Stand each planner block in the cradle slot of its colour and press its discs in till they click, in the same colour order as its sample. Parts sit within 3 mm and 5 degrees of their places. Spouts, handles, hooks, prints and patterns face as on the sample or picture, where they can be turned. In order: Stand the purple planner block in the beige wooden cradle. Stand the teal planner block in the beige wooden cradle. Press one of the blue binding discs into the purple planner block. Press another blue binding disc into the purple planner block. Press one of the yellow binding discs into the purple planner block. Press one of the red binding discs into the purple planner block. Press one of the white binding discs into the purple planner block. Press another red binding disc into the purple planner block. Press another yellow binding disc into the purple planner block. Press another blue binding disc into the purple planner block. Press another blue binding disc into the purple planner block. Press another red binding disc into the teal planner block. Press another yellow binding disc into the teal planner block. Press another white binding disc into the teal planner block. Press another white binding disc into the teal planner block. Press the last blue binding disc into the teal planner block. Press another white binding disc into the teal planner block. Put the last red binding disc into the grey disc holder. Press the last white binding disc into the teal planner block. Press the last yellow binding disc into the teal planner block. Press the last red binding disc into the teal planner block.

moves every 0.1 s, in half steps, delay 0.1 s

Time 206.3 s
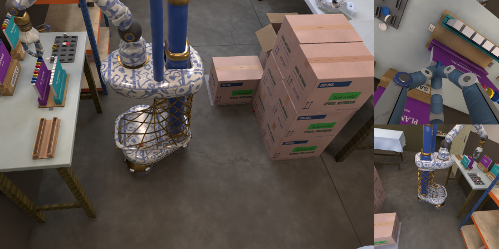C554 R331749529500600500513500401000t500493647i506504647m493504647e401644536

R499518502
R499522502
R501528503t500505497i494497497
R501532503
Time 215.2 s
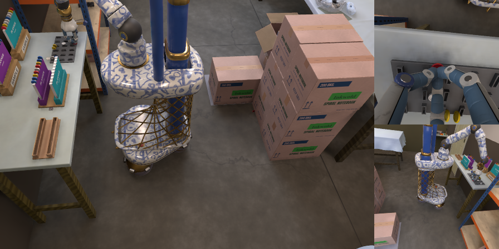C554 R348787606500600500470500405000t500496646i505504646m496504646e389662573

R500472500t500491500i506503500m493502500
R500468500t500490501i508504501m492504501
R500480500
R500492500
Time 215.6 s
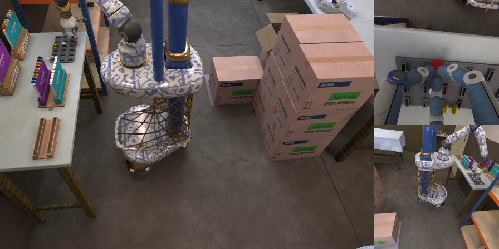C554 R348782606500600500470500405009t500487646i511506646m490506646e391660571

hold
hold
R501492498500504500500t500497500i502502500m497502500
R503484499500508500500
R504480500500510500500t500498500
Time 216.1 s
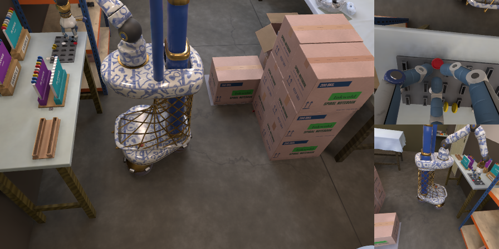C554 R348781606500600500469500405015t500484647i514507647m487508647e392659571

R504482500500508500500
R503488499
hold
hold
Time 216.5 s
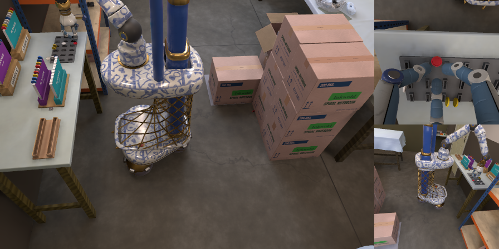C554 R349777605500600500464500407020t500482647i515509647m484509647e393657569

hold
Rt500497501i503502501m497501501
Rt500482505i516509505m484509505
Rt500461505i536521505m464520505
Rt500448500i548527500m453527500
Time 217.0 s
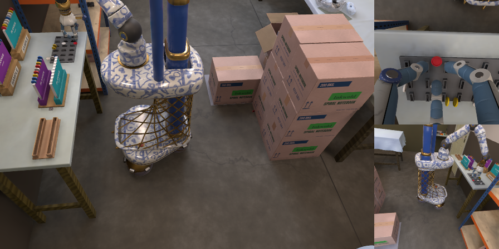C554 R349777606500600500464500407040t500471650i524514650m476514650e394657569

Rt500454495i541523495m459523495
Rt500473494
hold
hold
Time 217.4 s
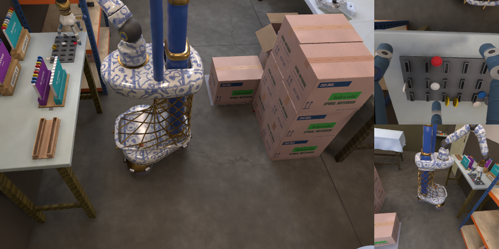C554 R349777606500600500464500407142t500420647i569539648m431539648e394657569

Rm499501499
Rt500509501i496498500m504499500
Rt500515500i491495500m509496500
Rt500512500i490494500m510494500
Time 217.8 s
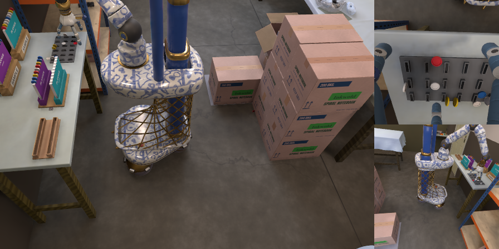C554 R349777606500600500464500407140t500423647i568539647m432540647e394657569

Rt500507499i491495499m509494499
Rt500504500i491495500m509495500
Rt500504500i490495500m510495500
Rt500505500i490494500m510494500
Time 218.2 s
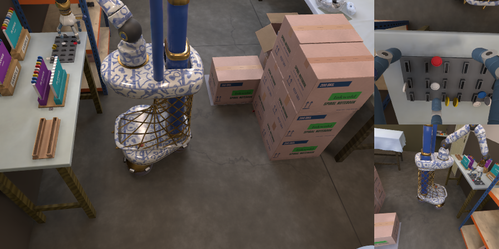C554 R349777606500600500464500407113t500435647i556532647m444532647e394657569

Rt500506500i490494500m510494500
Rt500507500i490494500m510494500
Rt500508500i490494500m510494500
Rt500508500i490494496m510494496
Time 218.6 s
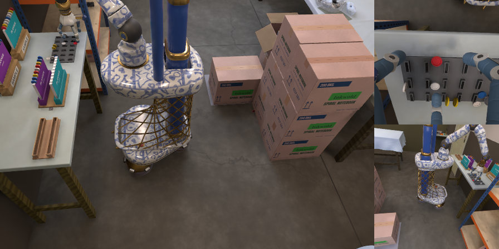C554 R349777606500600500464500407090t500442647i544525647m456525647e394657569

Rt500508500i490494492m510494492
Rt500508500i489494488m510494488
Rt500510497i490494489m510494489
Rt500512492i491495493m510494493
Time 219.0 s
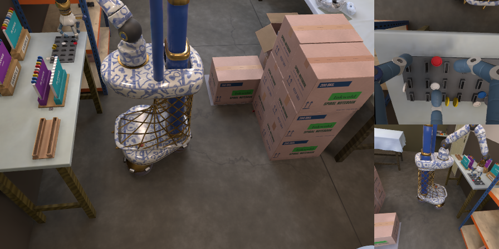C554 R349777606500600500464500407062t500452647i530517637m470517637e394657569

Rt500512488i496498497m505497497
Rt500512489i497498499m503498499
Rt500510493i497498500m503499500
Rt500508497
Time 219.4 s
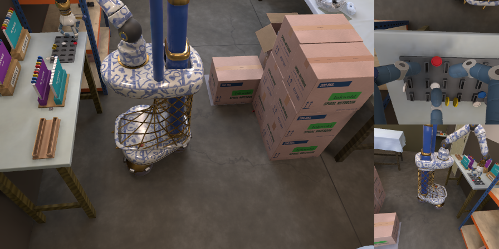C554 R349777606500600500464500407041t500468634i524514632m476513632e394657569

Rt500505500i500501500m501500500
Rt500498502i494497497m506496497
Rt500493502i499500500m500499500
Rt500499499
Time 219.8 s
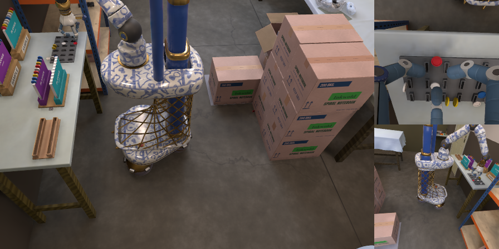C554 R349777606500600500464500407033t500472634i520512631m480511631e394657569

Rt500505498
hold
hold
Rt500501500
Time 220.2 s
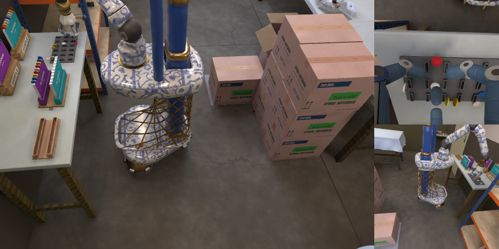C554 R349777606500600500464500407033t500475633i521512632m479512632e394657569

R500502500
R500510500500502500500
R499516502500504500500
R501518503
R502514501500502500500
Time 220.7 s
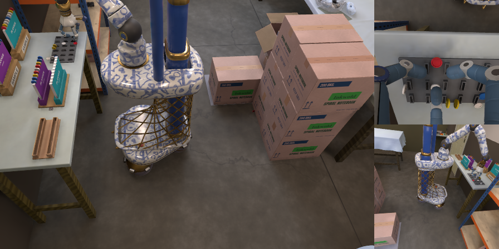C554 R349779606500600500463500407033t500476633i521512632m479512632e393658570

R500508500500502500500
R500502500
hold
hold
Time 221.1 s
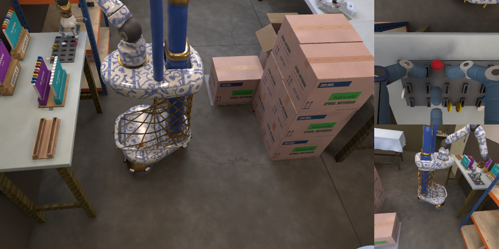C554 R349781606500600500461500408033t500476633i521512632m479512632e392659571

R500514500
R500528500e484516500
R500530500e483518502
R501524498
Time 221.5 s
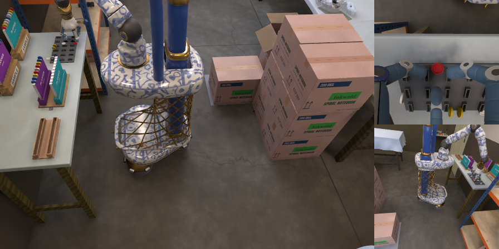C554 R349785606500600500461500408033t500476633i521512632m479512632e390660571

R501522498
R500522500
R500522500
R500520500
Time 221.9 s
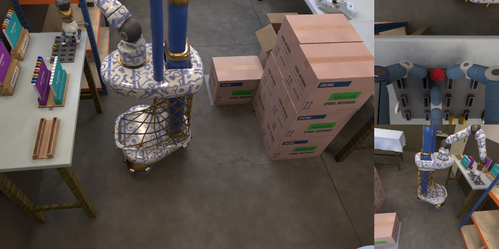C554 R349790606500600500461500408033t500476633i521512632m479512632e388663572

hold
R500504500
R500502500
Rm500501501
Rt500503500i498499501m502499501
Rt500505500i496497501m504498501
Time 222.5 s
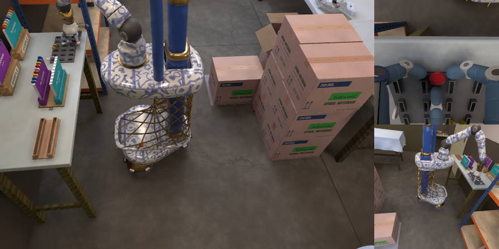C554 R349792606500600500461500408032t500475633i521512632m479512632e387665573

hold
Rt500505499i496497500m504498500
Rt500505499i496497500m504498500
Rt500505499i496497500m504498500
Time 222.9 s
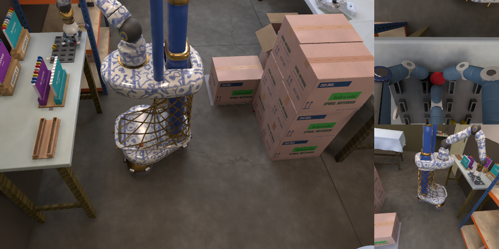C554 R349792606500600500461500408024t500478634i516509632m483510632e387665573

Rt500505499i500501500m500500501
Rt500506499i501501500m499501500
Rt500507498
Rt500507498
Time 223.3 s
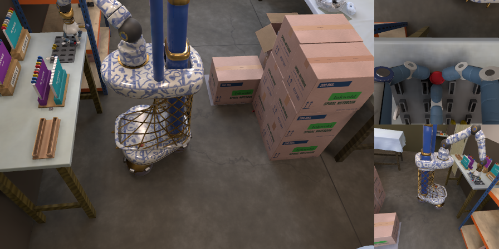C554 R349792606500600500461500408021t500481635i516509632m484509632e387665573

Rt500507498
Rt500507498
Rt500507497
Rt500508497
hold
